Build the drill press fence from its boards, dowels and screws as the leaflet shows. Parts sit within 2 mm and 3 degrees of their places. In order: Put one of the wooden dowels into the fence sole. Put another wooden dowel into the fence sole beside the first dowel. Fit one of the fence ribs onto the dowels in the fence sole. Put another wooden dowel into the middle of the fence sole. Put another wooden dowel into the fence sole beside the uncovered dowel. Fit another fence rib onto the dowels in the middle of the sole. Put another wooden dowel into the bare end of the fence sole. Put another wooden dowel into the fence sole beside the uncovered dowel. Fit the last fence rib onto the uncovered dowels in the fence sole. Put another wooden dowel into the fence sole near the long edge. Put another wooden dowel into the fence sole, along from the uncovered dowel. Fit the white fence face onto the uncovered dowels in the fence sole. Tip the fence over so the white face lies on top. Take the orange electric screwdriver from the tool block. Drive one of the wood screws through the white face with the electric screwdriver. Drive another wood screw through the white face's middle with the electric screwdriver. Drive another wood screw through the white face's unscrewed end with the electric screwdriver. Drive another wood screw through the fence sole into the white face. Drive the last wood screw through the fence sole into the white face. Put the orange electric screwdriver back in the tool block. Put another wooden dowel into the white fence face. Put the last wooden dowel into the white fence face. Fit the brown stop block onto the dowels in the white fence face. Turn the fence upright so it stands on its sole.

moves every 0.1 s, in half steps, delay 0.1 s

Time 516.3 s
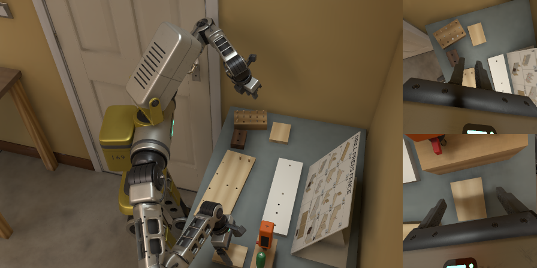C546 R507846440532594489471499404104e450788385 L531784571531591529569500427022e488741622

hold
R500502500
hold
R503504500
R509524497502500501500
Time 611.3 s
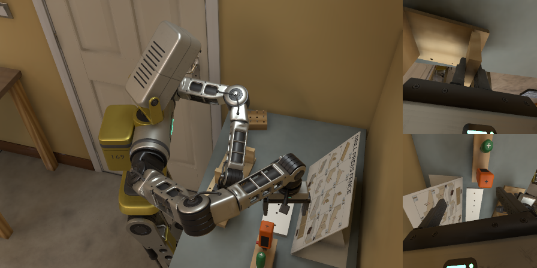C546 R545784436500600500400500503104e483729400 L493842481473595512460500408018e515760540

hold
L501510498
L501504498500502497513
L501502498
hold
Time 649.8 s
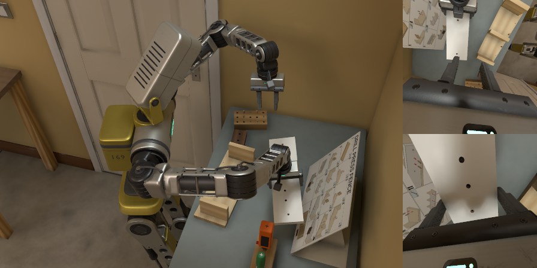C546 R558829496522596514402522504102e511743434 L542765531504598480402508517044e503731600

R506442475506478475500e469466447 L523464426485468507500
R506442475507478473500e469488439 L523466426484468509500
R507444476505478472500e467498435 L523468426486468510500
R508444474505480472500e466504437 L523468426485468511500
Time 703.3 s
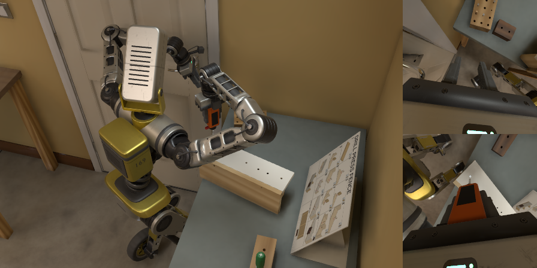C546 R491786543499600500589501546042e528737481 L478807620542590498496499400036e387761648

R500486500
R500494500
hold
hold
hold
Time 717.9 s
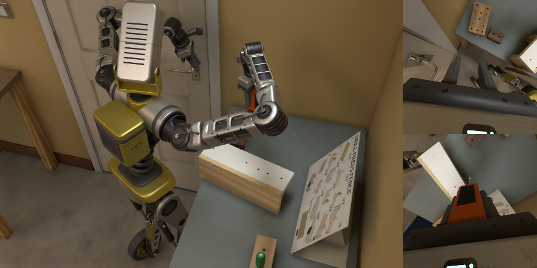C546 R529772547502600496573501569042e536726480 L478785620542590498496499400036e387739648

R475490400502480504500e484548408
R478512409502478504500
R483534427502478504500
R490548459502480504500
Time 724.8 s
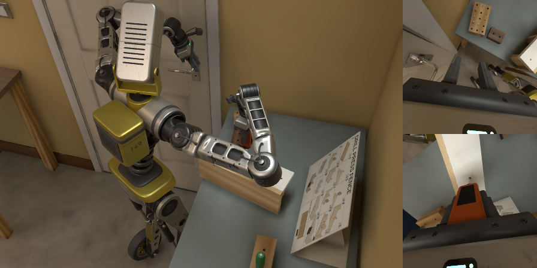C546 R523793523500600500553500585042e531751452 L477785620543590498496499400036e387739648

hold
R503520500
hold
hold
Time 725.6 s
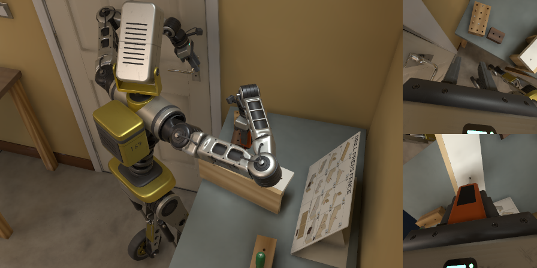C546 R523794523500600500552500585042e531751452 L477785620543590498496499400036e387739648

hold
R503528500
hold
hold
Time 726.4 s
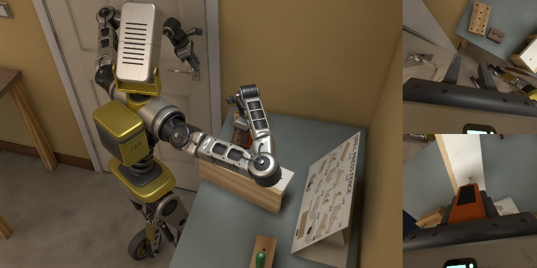C546 R523794523500600500552500585042e531751452 L477785620543590498496499400036e387739648

hold
hold
R502528501
hold
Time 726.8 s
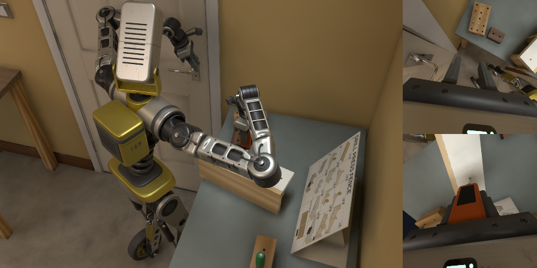C546 R523794523500600500552500585042e531751452 L477785620543590498496499400036e387739648

hold
hold
hold
R503528500
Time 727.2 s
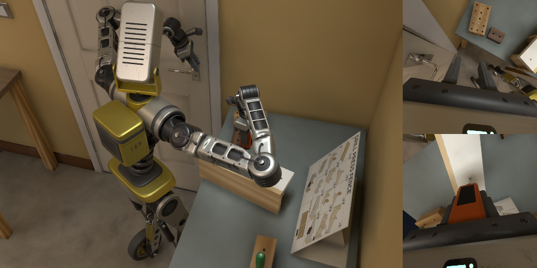C546 R523795523500600500552500585042e531751452 L477785620543590498496499400036e387739648

hold
hold
hold
hold
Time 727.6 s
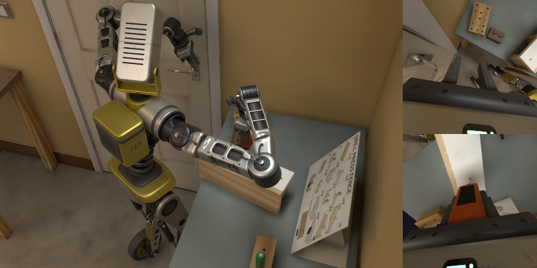C546 R523795523500600500552500586042e531751452 L477785620543590498496499400036e387739648

hold
R500528500
R501530498
hold
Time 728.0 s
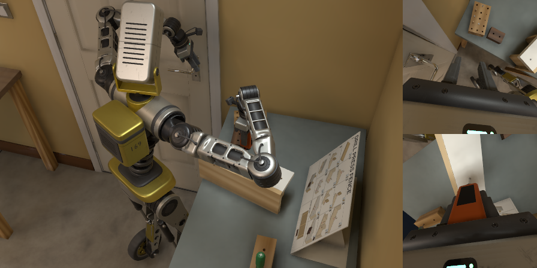C546 R523795523500600500551500586042e531751452 L477785620543590498496499400036e387739648

R503530500
hold
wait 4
R503522500
R503512500
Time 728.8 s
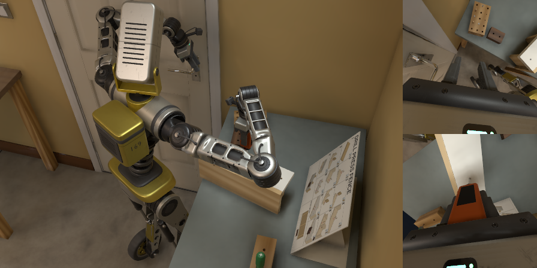C546 R523795523500600500551500586042e531751452 L477785620543590498496499400036e387739648

R501504498
R500492500
R500472500
R500452500e499476504
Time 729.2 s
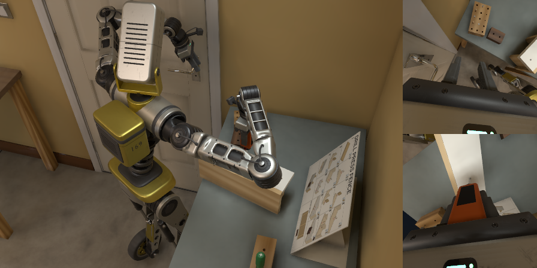C546 R523794523499600501554500584042e531751452 L478785620542591498496499400036e387739648

R500444500498500499500
R501444506498500496500
R502450536496498495500
R504456568495496494500
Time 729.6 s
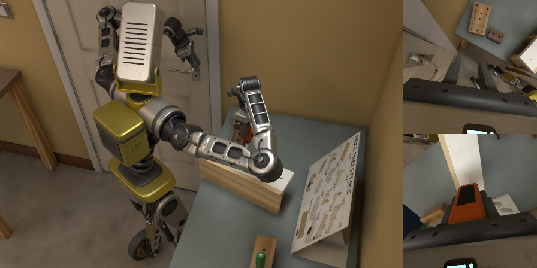C546 R524782524501600500554499584042e532743457 L478785620542591498496499400036e387738648

R505478594495494494500
R506500607497494493500e518436603
R505514611499494494500e513448607
R505518611501492496500e509464609
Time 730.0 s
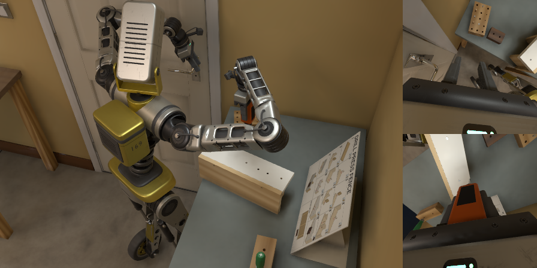C546 R525779541505600496551501586042e536731473 L478785620542591498496499400036e387739648

R505522611502492497500e506478607
R505524611502492497500e502488606
R504524610503490500500e496498604
R504526610503490500500e492506602
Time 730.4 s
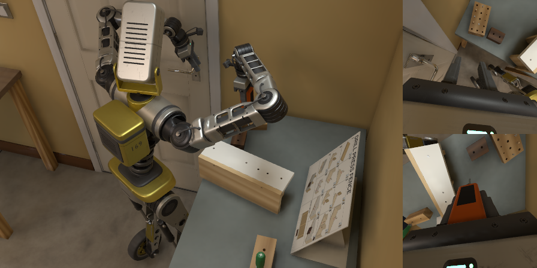C546 R526783565508600496546500589042e537726497 L478785620542591498496499400036e387738648

R505528608502490501500e487514598
R505530608503490502500
R505534608505490503500
R504538606504490505500
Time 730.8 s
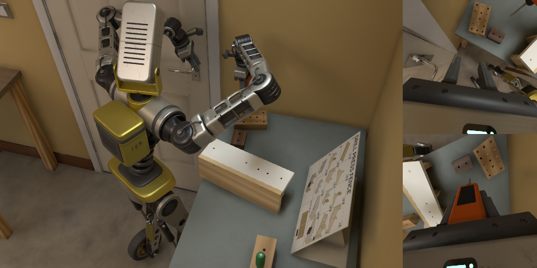C546 R526790591506600498538500592042e533730524 L478785620542591498496499400036e387739648

R505554591503490507500
R503566573503490507500
R503566541504492505500
R502556514504494505500
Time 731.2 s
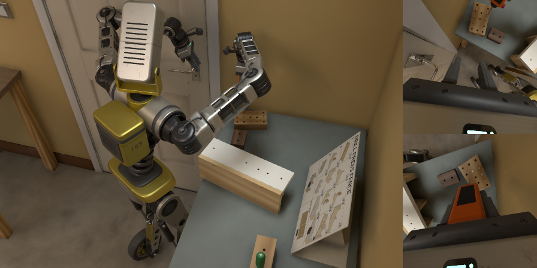C546 R526803609501600499532500595042e529741538 L478785620542591498496499400036e387739648

R503532500
hold
hold
hold
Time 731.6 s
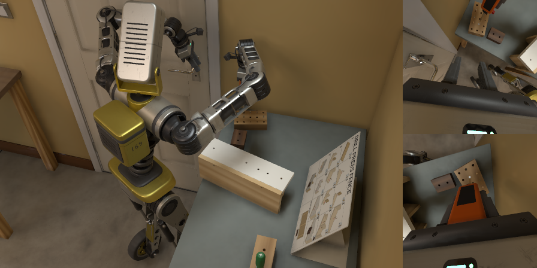C546 R527809610500600501530500595042e530743538 L478785620542591498496499400036e387739648

R501514498
R501528498
R500528500
R500516500498502499500
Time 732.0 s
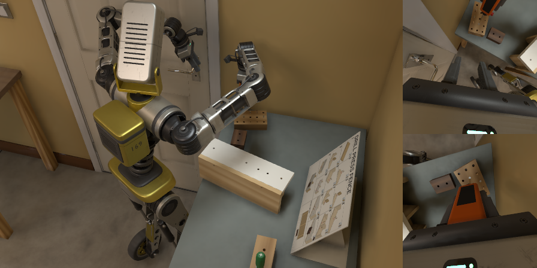C546 R527813610499600501530500595042e530745538 L478785620542591498496499400036e387739648

R500506500
R500502500500500500500
hold
hold
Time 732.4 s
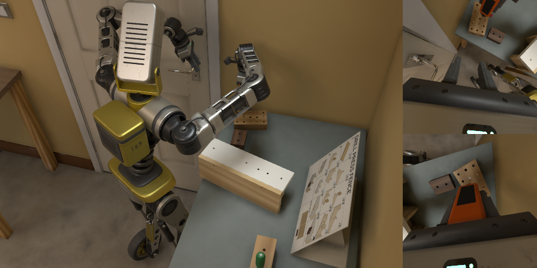C546 R527814610500600500530500595042e530746539 L478785620542591498496499400036e387739648

hold
R500500500
R500502500
R500504500
R500506500
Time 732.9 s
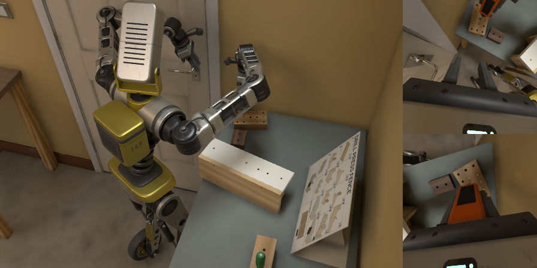C546 R527815610500600500530500595042e530747539 L478785620542591498496499400036e387739648

R500506500
R498510499
R498514499
hold
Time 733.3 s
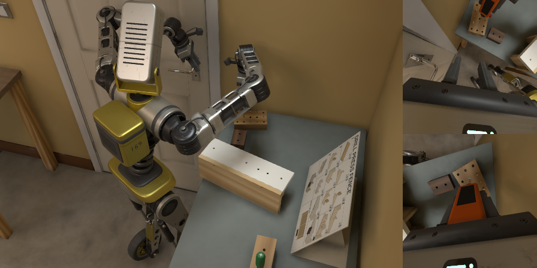C546 R527815610500600501531499595042e530747539 L478785620543590498496499400036e387739648

hold
R501502498
R501494498
R501484498
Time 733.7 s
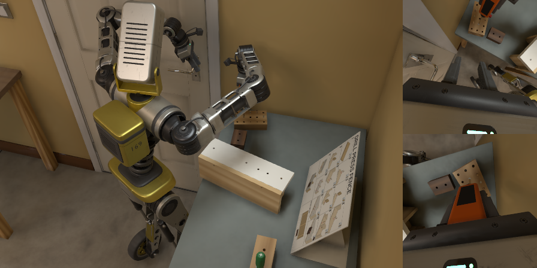C546 R527816610500600500530500595042e530747539 L478785620542591498496499400036e387739648

R500474500
R499468502e494478501
R500464500
R500460500
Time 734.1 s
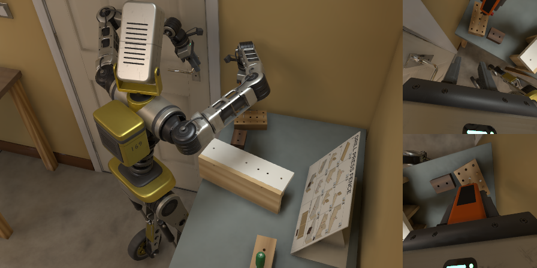C546 R527811610500600500530500595042e530745539 L478785620542590498496499400036e387739648

R500460500
R500472500
hold
hold
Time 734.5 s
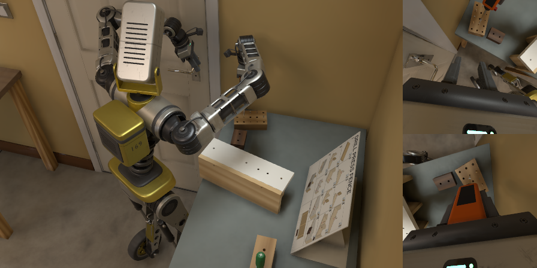C546 R527804610500600500530500595042e529741538 L478785620542591498496499400036e387739648

hold
R500482500
R500466500
R500458500
R498456499
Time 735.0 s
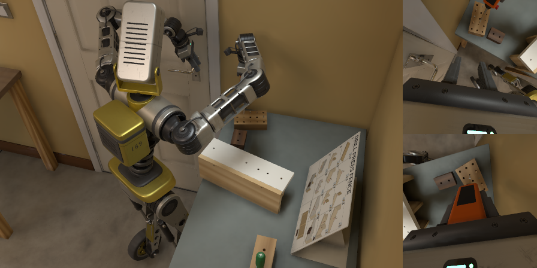C546 R527801610500600500530500595042e529740538 L478785620542591498496499400036e387739648

R500442500
R499428502
R497432500
R500450500
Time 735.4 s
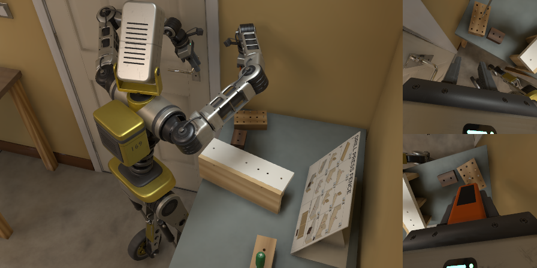C546 R527789610499600500530500595042e527735538 L478785620542591498496499400036e387739648

R501474498
hold
hold
hold
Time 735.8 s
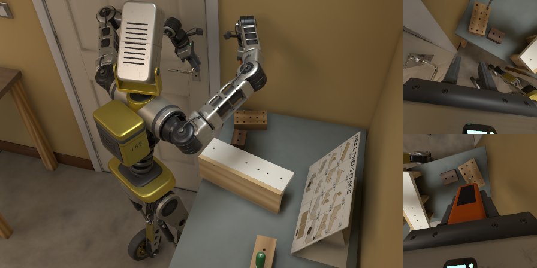C546 R527783610500600500530500595042e526732538 L478785620542591498496499400036e387739648

B498500504
B495500515
B490500531
R494496501 L496498499 B485499547
R493496503 L494498501 B481499559
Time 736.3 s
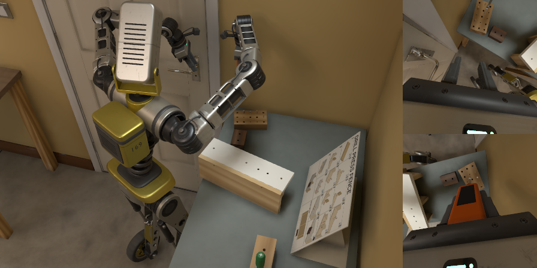C546 R522783613499600500526500596042e524732541 L473785621542591500501499400036e381739645

B479499567
B478499569
B478499567
B481499561
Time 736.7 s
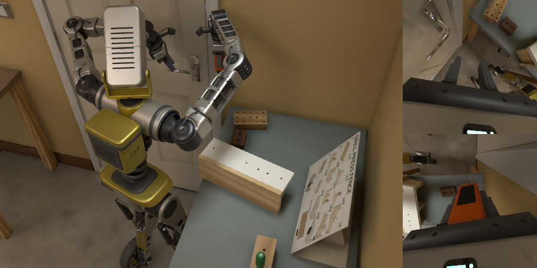C546 R497783624500600500507500600042e514732553 L447785622542590508520499402036e353739628

B484499550
B489499536
R504500501 B494500520
L503500500 B495500501
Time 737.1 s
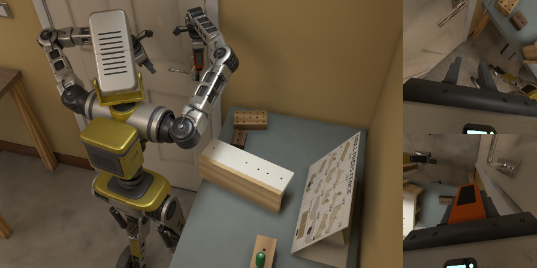C546 R476783629500600500491500600042e503732562 L427785619540590514535499406036e333739609

R504500501 L504502501 B486500480
B471501461
R501494491 B460502449
R499492492 B456502445
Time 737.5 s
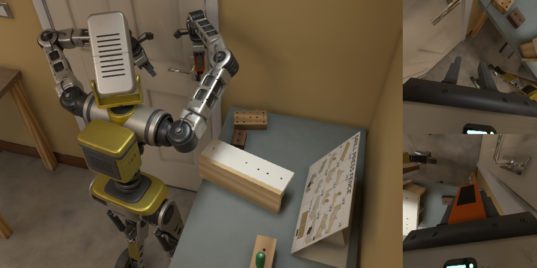C546 R480784621499600499497501600042e504732552 L431786614541591512530499405036e336739608

L500498500 B461501451
B473501466
L500502503 B490501484
B508500487
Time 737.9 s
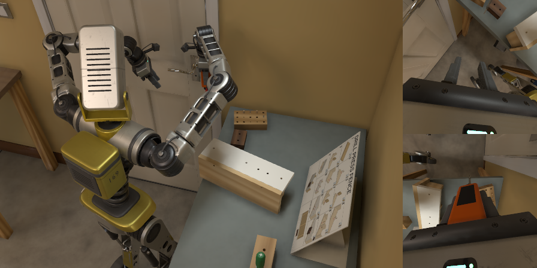C546 R487783594500600501511499599042e501732524 L437785595542591507517499401036e343738604

B526499474
L505502503 B541499456
B548498446
B547498447
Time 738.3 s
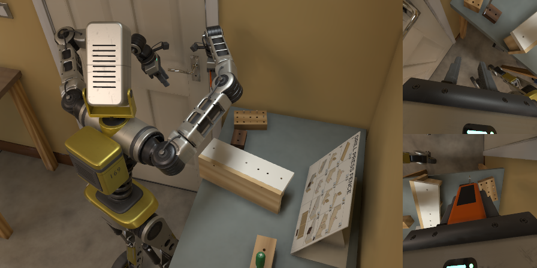C546 R504783595500600500520500598042e513732523 L454785600543590502507499400036e365739622

B538498457
B523499474
hold
R491494499
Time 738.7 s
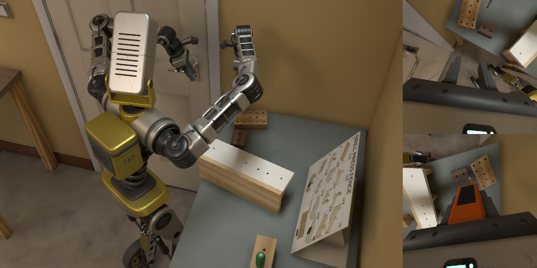C546 R524783595499600500531500595042e522732523 L475785606542591497496499400036e384739633

L494498498
hold
hold
L500500500
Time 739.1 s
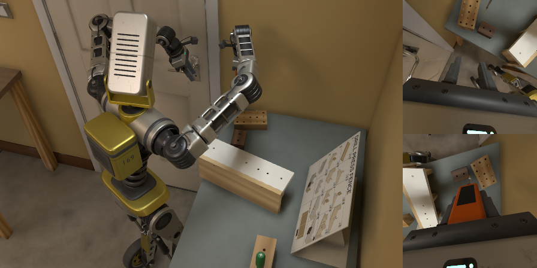C546 R522783595500600500531500595042e521732523 L473785605542590498496499400036e383739633

hold
hold
hold
R508494479500500497500
